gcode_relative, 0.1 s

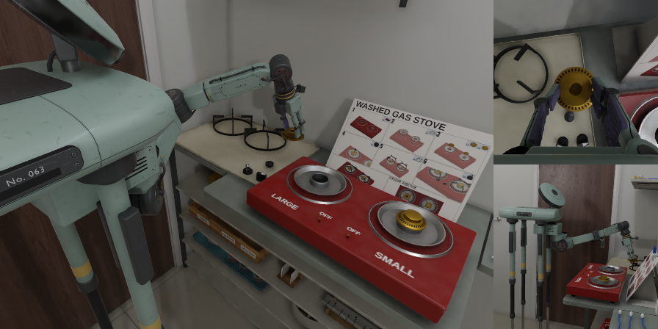R 826 -121 999, 37 -11 -92, -28 -96 0, 54. Base. Camera -103 -522 1459, 71 46 -53, 55 -83 3

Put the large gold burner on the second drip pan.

G91 G1 X-21.8 Y-2.6 Z8.1 A-0.2 B0.1 C-1.0 S43.6
